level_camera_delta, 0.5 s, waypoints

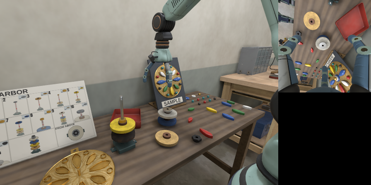R 102 164 649, -1 100 2, -39 -3 92, 135, tips 0 -75 146, 65 38 147, -65 38 146. Base. Camera 440, 0 33 94, 100 1 0

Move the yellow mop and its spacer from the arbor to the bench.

R374488363506506502499t500500500i500500500m501500500 B500500500
